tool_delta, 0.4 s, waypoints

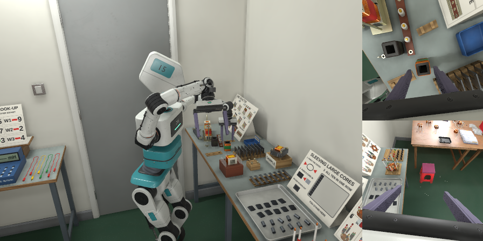R 125 594 1251, 6 77 -64, -100 0 -10, 128. L 301 964 1933, -1 100 0, 100 1 -4, 66. Base. Camera 1060, -2 38 92, 100 5 0

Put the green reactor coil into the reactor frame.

R500500500 L499502549499500498500 B500500500
